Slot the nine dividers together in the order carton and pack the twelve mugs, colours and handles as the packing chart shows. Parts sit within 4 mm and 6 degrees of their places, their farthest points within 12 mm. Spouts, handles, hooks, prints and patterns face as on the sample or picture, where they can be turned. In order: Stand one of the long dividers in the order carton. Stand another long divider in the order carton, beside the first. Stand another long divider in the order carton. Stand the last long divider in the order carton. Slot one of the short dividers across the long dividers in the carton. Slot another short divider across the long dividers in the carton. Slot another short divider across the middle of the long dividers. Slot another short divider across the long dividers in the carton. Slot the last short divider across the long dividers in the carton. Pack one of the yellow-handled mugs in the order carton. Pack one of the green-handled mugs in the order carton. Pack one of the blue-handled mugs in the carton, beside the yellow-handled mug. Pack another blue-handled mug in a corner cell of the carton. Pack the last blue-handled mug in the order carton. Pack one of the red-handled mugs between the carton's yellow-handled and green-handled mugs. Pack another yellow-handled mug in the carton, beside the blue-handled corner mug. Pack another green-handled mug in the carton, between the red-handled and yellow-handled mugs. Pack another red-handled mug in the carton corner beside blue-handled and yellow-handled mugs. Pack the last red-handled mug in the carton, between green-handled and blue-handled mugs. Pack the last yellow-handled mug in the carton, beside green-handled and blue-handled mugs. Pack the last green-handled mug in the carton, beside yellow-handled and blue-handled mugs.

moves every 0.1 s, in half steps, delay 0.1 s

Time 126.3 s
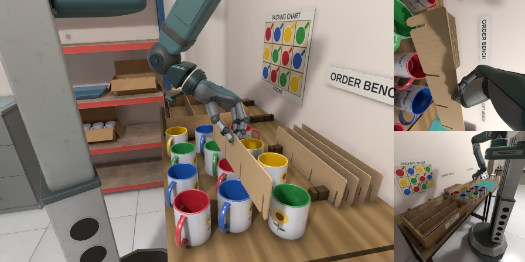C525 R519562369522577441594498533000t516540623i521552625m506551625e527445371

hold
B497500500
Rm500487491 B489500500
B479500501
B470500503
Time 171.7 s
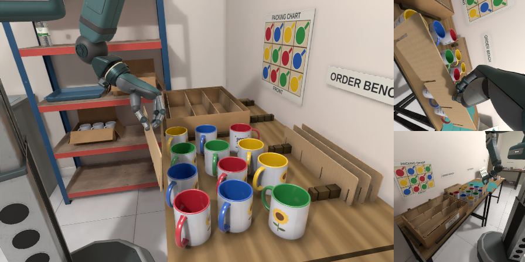C525 R463562385512587452596502528000t515541623i521552625m504553625e465434385

B475501481
R503500502 B485501489
B495501494
B505501492
B516500481
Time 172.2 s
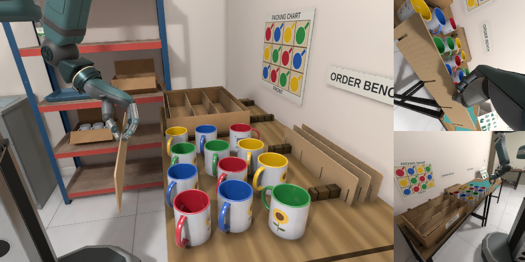C525 R453561375509587452597502522000t515541623i521552625m504553625e458434377

B526500467
B536499455
B545498444
R501500498 B552497435
B557497430
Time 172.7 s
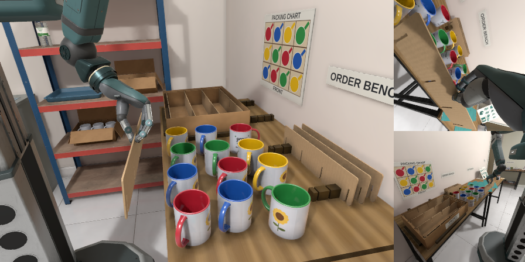C525 R465561371502587451600502508000t515541623i521552625m504553625e472434371

B561496425
B563495422
B564495421
B564495425
B561495428
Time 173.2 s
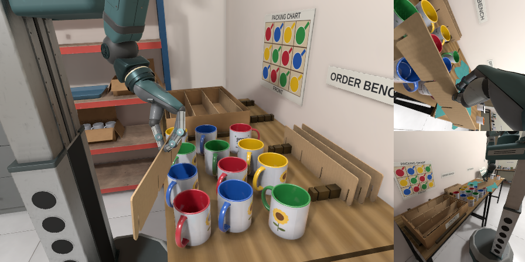C525 R485561357488587452598502479000t515541623i521552625m504553625e491434355

B556496434
B549497443
B541497452
B533498462
B523498475
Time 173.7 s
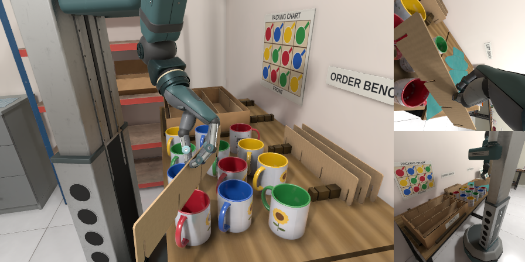C525 R497561343478587456591503459000t515541623i521552625m504553625e501434342

R499500502 B513499487
Rt505533482m501488493
hold
hold
hold
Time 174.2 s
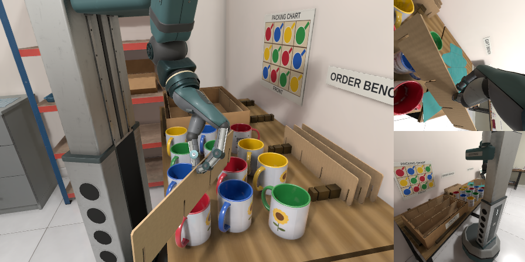C525 R499561340476587457589502455000t515541624i521552625m501552624e504434338

R503500500
hold
hold
R506500502500498500500 B500500500
R515500506500494500500
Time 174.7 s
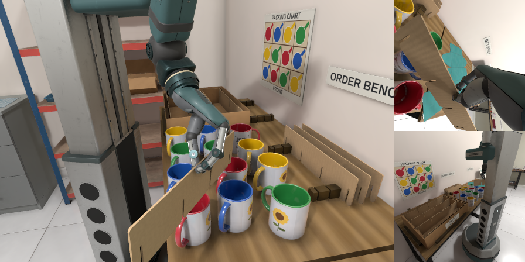C525 R499561340476587457589502455000t515541624i521552625m501552624e504434338

R535500513500488500500
R553500522500480500500
R568500533498474499500
R573500542500472497500t504533482i498476486m504488493
R574500548501472498500
